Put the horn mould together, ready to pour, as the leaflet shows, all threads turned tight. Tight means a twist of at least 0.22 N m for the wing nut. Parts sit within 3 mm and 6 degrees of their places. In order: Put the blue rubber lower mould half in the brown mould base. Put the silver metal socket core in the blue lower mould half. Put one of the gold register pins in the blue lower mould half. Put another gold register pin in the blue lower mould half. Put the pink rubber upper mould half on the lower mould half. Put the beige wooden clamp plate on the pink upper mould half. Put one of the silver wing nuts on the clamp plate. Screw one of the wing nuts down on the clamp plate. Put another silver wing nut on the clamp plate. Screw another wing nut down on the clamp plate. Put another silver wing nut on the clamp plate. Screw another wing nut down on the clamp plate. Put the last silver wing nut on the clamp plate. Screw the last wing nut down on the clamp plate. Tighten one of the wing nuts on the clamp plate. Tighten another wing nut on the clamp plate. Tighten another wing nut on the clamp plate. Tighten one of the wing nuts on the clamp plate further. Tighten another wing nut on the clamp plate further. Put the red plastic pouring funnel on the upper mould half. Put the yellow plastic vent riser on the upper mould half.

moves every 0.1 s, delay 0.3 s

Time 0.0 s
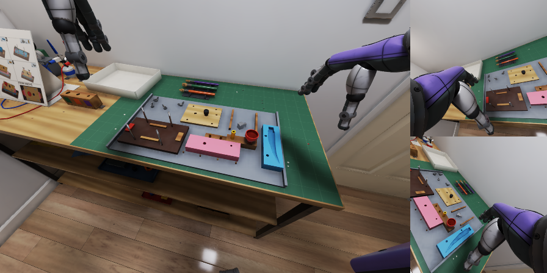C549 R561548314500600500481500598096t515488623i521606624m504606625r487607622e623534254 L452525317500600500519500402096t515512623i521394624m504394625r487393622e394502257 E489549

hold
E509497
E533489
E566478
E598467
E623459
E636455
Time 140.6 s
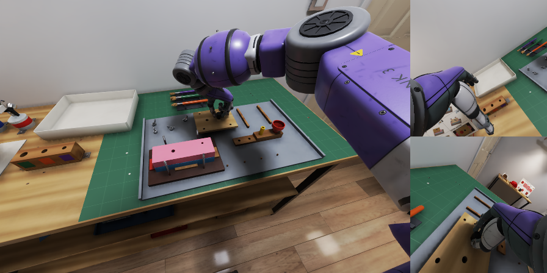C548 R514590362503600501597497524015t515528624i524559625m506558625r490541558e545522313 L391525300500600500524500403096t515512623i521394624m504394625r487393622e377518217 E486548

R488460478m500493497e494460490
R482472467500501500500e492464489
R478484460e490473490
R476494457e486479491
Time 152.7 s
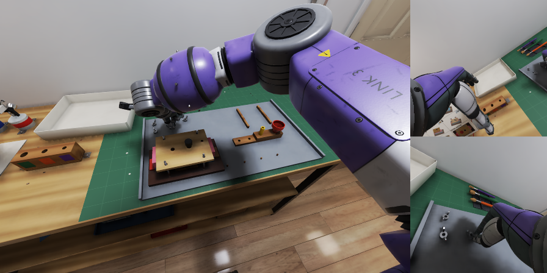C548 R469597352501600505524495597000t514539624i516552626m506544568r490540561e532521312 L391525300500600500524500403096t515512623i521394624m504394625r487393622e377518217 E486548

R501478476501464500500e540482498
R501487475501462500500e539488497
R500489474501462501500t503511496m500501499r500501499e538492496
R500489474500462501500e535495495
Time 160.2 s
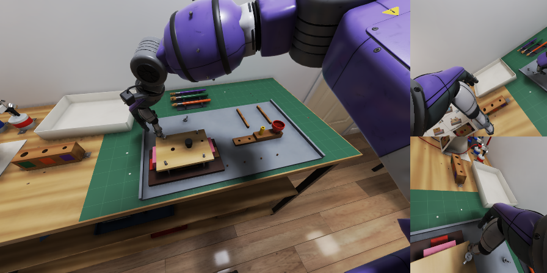C548 R459583331518598489417521551027t519519625i515577625m506543574r490540566e541510311 L391525300500600500524500403096t515512623i521394624m504394625r487393622e377518217 E486548

R512501490t495495500
R507500487t497493501
R501500484t499492501
R495500486t502493501
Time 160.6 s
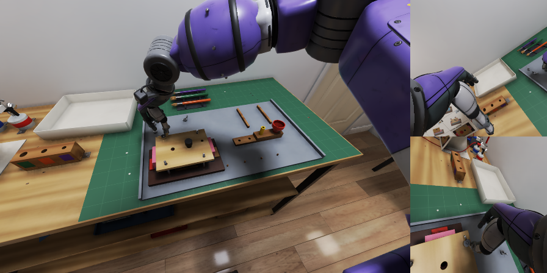C548 R464582331518598489417521551021t514524623i515577625m506543574r490540566e547508311 L391525300500600500524500403096t515512623i521394624m504394625r487393622e377518217 E486548

R489500488t504494501
R486500493t505496500
R484500498t506498500
R485500505t506501500
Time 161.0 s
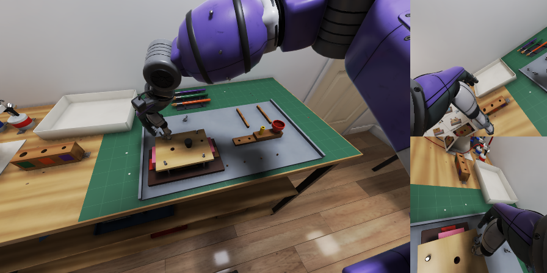C548 R464583325518598489416521551029t510516624i515577625m506543574r490540566e548507310 L391524300500600500524500403096t515512623i521394624m504394625r487393622e377518217 E486548

R488500510t506505500
R493500513t504507500e493502500
R498500515t502509500
R504500515t500509500
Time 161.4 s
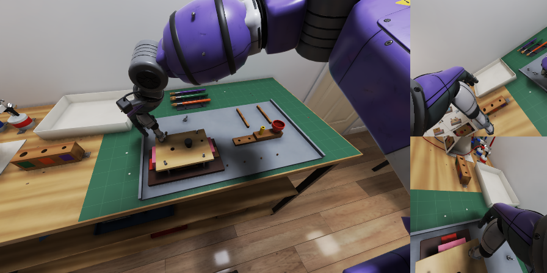C548 R458583325518598489416521551036t515510624i515577625m506543574r490540566e542508311 L391524300500600500524500403096t515512623i521394624m504394625r487393622e377518217 E486548

R510501513t497508500
R514501510t495506499
R517501504t494504499
R516501498t493500500
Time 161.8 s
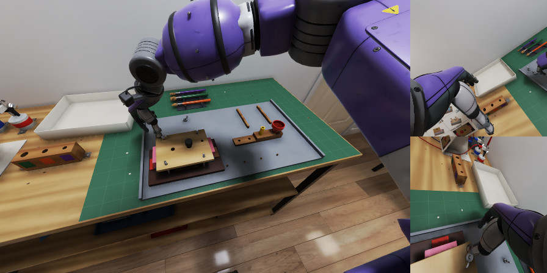C548 R458583331518598489416521551029t521516625i515577625m506543574r490540566e541509311 L391525300500600500524500403096t515512623i521394624m504394625r487393622e377518217 E486548

R514501492t493497500
R510501488t495494501
R505501485t497492501e504493498
R499501485t500491501e498493498
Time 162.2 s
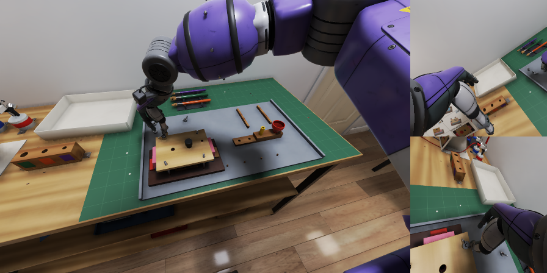C548 R463583332517598489416521551021t517524623i515577625m506543574r490540566e546509311 L391525300500600500524500403096t515512623i521394624m504394625r487393622e377518217 E486548

R493500486t502492501e493497499
R488500491t504494500e489498499
R485500496t505496500
R485500502t506499500
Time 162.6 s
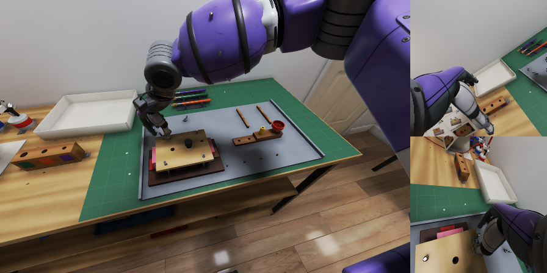C548 R465583326518598489416521551027t510518624i515577625m506543574r490540566e548507310 L391525300500600500524500403096t515512623i521394624m504394625r487393622e377518217 E486548

R486500507t506503500
R490500511t505506500
R495500514t503508500
R502500516t501509500
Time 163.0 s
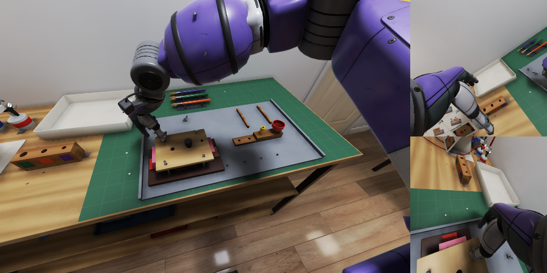C548 R460583324518598489416521551035t512510624i515577625m506543574r490540566e543507310 L391524300500600500524500403096t515512623i521394624m504394625r487393622e377518217 E486548

R508500515t499509500
R513500512t496507500
R516500507t494505500
R516501501t492502500
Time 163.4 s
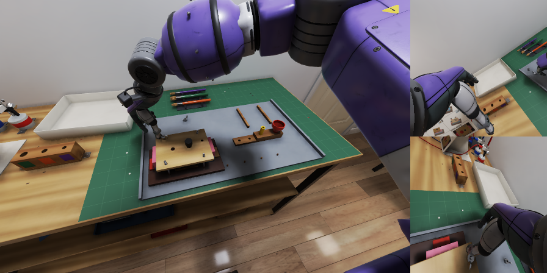C548 R457583329518598489416521551032t520513624i515577625m506543574r490540566e541509311 L391524300500600500524500403096t515512623i521394624m504394625r487393622e377518217 E486548

R516502495t492498500e514495499
R512501490t494495500e510492498
R507501486t496493500
R501501485t499492500
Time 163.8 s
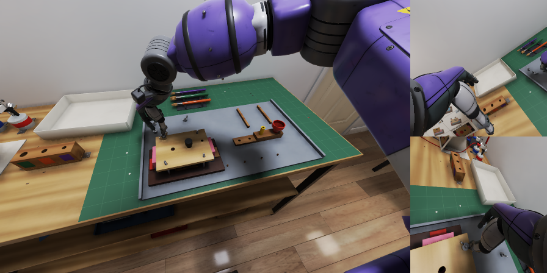C548 R463583332517598489416521551021t518524624i515577625m506543574r490540566e546510311 L391525300500600500524500403096t515512623i521394624m504394625r487393622e377518217 E486548

R495501486t501492500
R490500489t503494501
R486499493t505496501
R484500499t506498501
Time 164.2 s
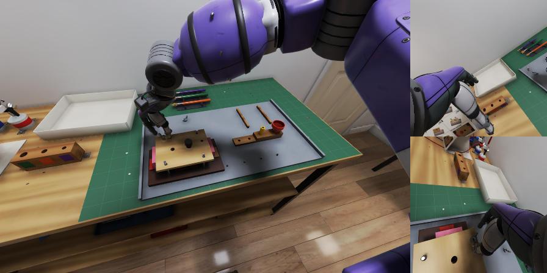C548 R465583326518598489416521551026t510519624i515577625m506543574r490540566e548507311 L391525300500600500524500403096t515512623i521394624m504394625r487393622e377518217 E486548

R485500505t507501500
R488499510t506504500
R493499513t505506500
R498500515t502508500
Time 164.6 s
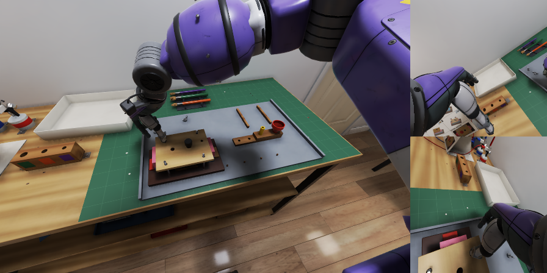C548 R460583324518598489416521551035t512511625i515577625m506543574r490540566e544507311 L391525300500600500524500403096t515512623i521394624m504394625r487393622e377518217 E486548

R504500516t500509500
R510500514t496509499e509499500
R515500510t494507499
R516500504t492504499
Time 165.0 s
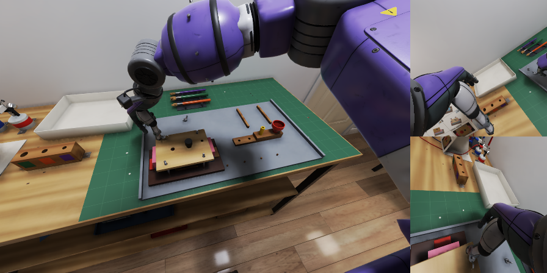C548 R457583329518598489416521551032t521513625i515577625m506543574r490540566e541510311 L391525300500600500524500403096t515512623i521394624m504394625r487393622e377518217 E486548

R516500498t492500500
R514501492t493497500
R510501488t495494501
R504501485t497492501
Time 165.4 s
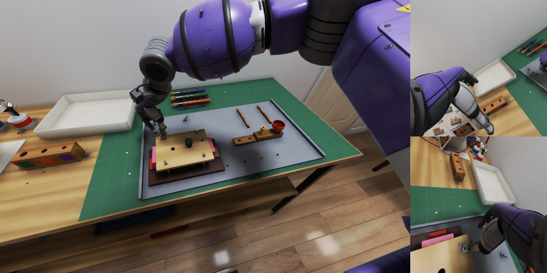C548 R463583332518598489416521551021t518524623i515577625m506543574r490540566e545509311 L391524300500600500524500403096t515512623i521394624m504394625r487393622e377518217 E486548

R497500485t500491501
R491500488t502492501
R487500493t504494501
R489500497t506497501
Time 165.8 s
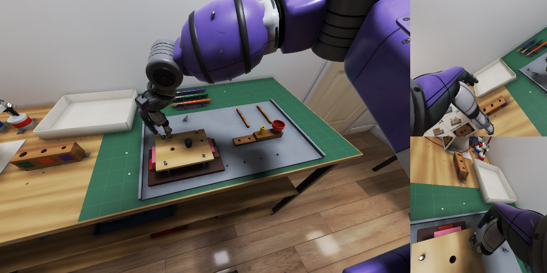C548 R466583327518598489416521551025t510521624i515577625m506543574r490540566e549508311 L391524300500600500524500403096t515512623i521394624m504394625r487393622e377518217 E486548

R494500499t507500500
Rt507503500
Rt506504500
Rt505505500
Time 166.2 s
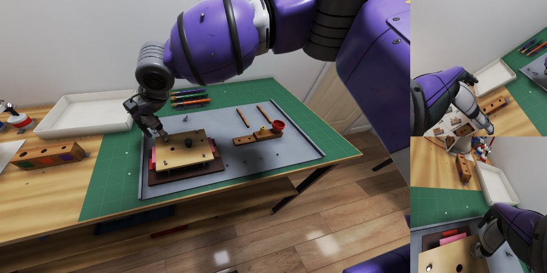C548 R462583324518598489416521551034t511512625i515577625m506543574r490540566e545508311 L391524300500600500524500403096t515512623i521394624m504394625r487393622e377518217 E486548

Rt504506500
Rt503506499
Rt503506499
Rt502506499
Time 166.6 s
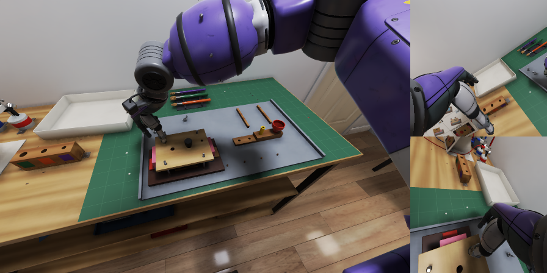C548 R461583324518598489416521551033t516513625i515577625m506544574r490540566e545508311 L391524300500600500524500403096t515512623i521394624m504394625r487393622e377518217 E486548

Rt502506500
Rt501505500
hold
Rt500504500
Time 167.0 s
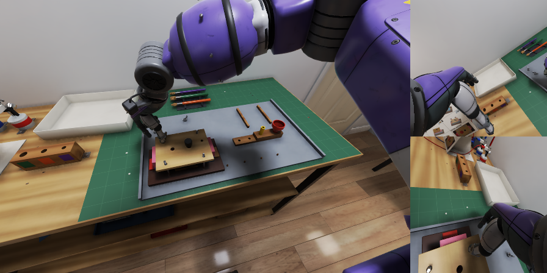C548 R461583324518598489416521551030t517516624i515577625m506543574r490540566e545508311 L391524300500600500524500403096t515512623i521394624m504394625r487393622e377518217 E486548

R499500500t500504500
R499498500e499496499
R499491500t499504500e500493498
R499487500e501493498
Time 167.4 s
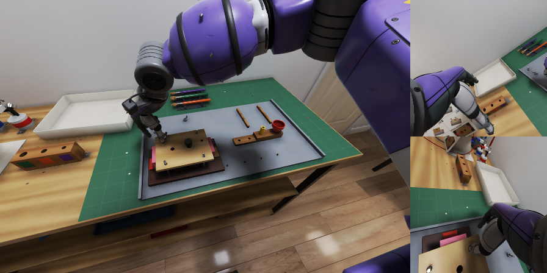C548 R461583324518598489416521551028t517517624i515577625m506544574r490540566e545508311 L391524300500600500524500403096t515512623i521394624m504394625r487393622e377518217 E486548

R500492500t499504499e501497499
R500497501e501497499
Rt499499500
Rt499497500
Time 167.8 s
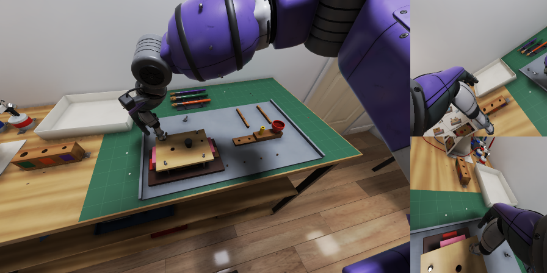C548 R461580324518598489416521551027t516518625i515577625m506543574r490540566e545506310 L391525300500600500524500403096t515512623i521394624m504394625r487393622e377518217 E486548

R502499502t499502500i500497500
R505492510501500501500t500509500i500491500
R510488521502499503500t500511500i500489500
R516492535503499506500t500511500i500489500
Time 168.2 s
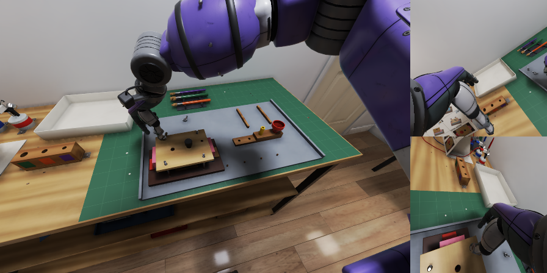C548 R461579324518598489416521551026t515519624i515577625m506543574r490540566e545505310 L391525300500600500524500403096t515512623i521394624m504394625r487393622e377518217 E486548

R521498545504499507500t500499500i500499500
R523500549504499507500t501504499i501495499m500500499r500500499e524515502
R523501550504499507500t500501500i500498500m499500500r500500501e520517502
R522502549504499507500t500503500m500500501e517521502
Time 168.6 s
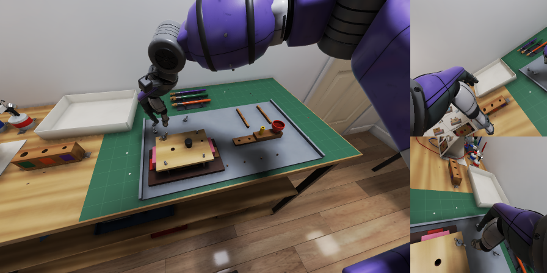C548 R466576336512599493415514550009t515530624i515565625m506543574r490540566e551507310 L391525300500600500524500403096t515512623i521394624m504394625r487393622e377518217 E486548

R521508547504499507500t500502501i500498501m500500501r500500501e513523501
R519522541504499506500t500501500i500499500
R514533530504499505500t501506499i501494499m500500498r500500498
R508534517t500501500i500499500m500500499r500500499
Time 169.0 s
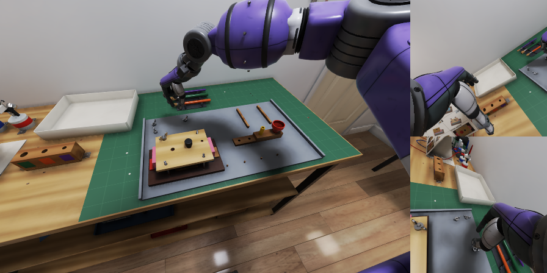C548 R476577358501600499413502549007t515531624i515564625m506543574r490540566e560515312 L391525300500600500524500403096t515512623i521394624m504394625r487393622e377518217 E486548

R503527506t500504499i500496499
R500514501t499498501i499501501m500500501r500500501
hold
hold
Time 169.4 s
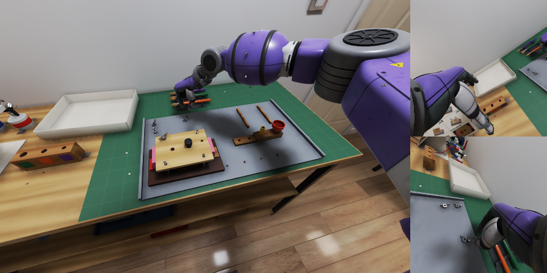C548 R481590369496600502413495548002t516535624i516560625m506543573r490540565e562527312 L391524300500600500524500403096t515512623i521394624m504394625r487393622e377518217 E486548

Rt500499500
R499502500
R499509500500501500500
R500516499
R500518499e498507500
